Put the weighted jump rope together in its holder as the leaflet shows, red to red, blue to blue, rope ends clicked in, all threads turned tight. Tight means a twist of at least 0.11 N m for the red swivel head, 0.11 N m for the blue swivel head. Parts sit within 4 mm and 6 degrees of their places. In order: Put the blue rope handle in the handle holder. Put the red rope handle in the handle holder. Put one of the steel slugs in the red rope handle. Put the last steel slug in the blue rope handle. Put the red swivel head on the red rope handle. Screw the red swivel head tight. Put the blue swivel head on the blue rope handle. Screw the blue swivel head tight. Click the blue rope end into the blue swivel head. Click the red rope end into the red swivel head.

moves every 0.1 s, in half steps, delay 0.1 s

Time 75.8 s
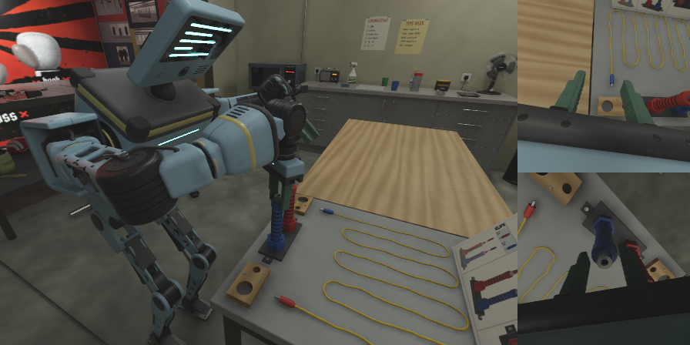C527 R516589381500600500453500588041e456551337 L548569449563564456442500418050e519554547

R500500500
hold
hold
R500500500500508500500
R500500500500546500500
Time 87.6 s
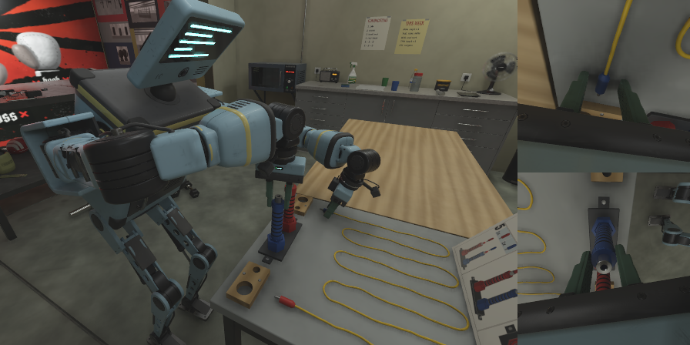C527 R516590381500600500403500524032e454542337 L562624424470594515456500410042e527569471

L503502501500500500465
hold
L501502502
hold
R500494500 L497498499
R500470500 L496474495499500498500
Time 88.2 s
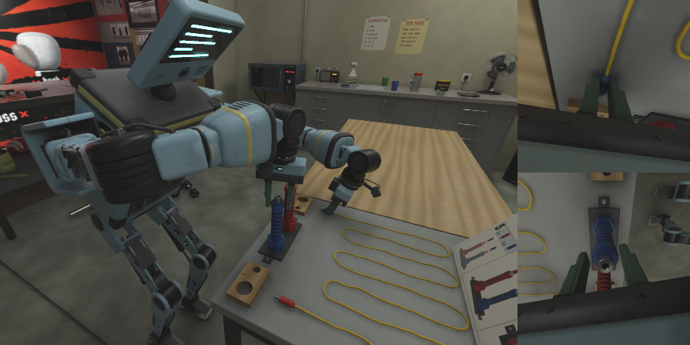C527 R516591381500600500403500525042e454542337 L563624424470594515456500410013e527569471

R501448497500498500500e495468506 L496450489496500493500e510468520
R502452487504488501500 L493442477490500480500
R502476474507476502500 L485450465487500471500
R505504463508468504500 L482454457484500467500
R504520459509464503500 L483452453481502466500
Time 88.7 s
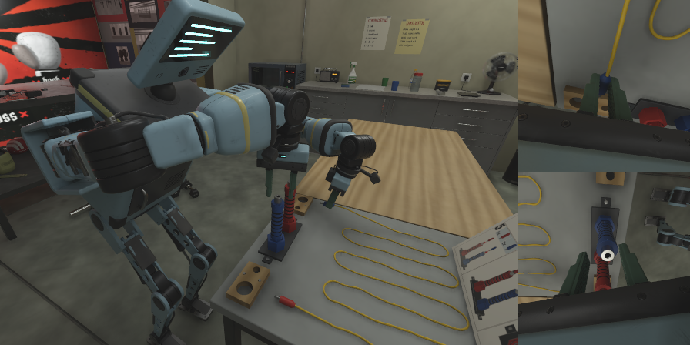C527 R517581379499600503401499516042e453538337 L560614419483598509456501410013e530563479

R504528459509464503500 L484452455481502466500
R504528459509464503500 L482452457484500467500
R505528461510464505500 L482452457484500467500
R505528461510466505500 L481452458482500468500e500470508
R504528459509466503500 L477452459482500468500
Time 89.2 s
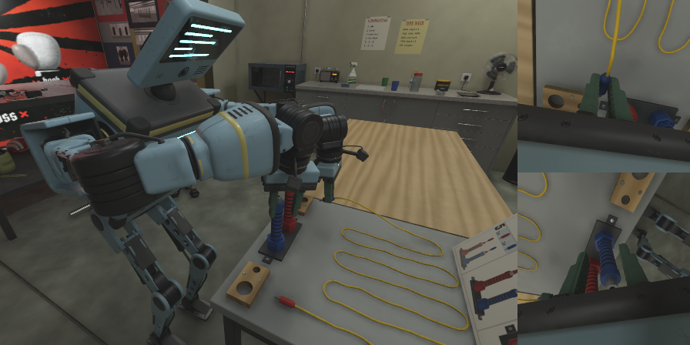C527 R518588368493599510402495482042e452545333 L555600407514599493456500410013e531556485

R504528459509464503500 L474452462483502466500
R504528459509464503500 L468454464483502466500
R504528459509464503500 L460458466483500466500
R504528459509464503500 L455460470483500466500
R504528459509464503500 L451462471483500466500
